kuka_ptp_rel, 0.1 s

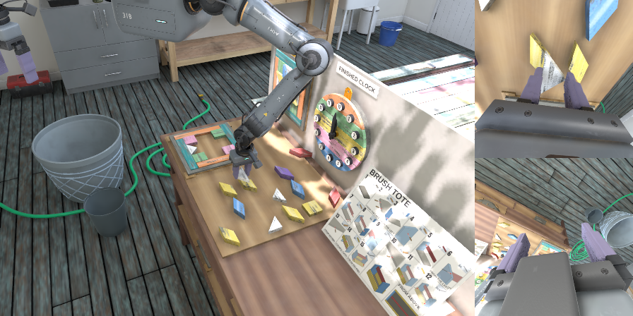R joints 129 11 -119 83 -75 41 158, 529 -77 635, 0 0 -100, 0 -100 0, 94. L joints 8 73 -86 110 -19 -30 -33, 87 347 100, -7 -11 -99, 73 -68 2, 39. Torso joints 755. Base. Camera 1057 757 1034, -71 -31 -63, -41 91 1

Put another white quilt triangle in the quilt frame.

L: PTP_REL {A1 -3.08, A2 -2.09, A3 -2.20, A4 1.16, A5 7.02, A6 -4.30, A7 -3.89}
L: GRIP(27.9)
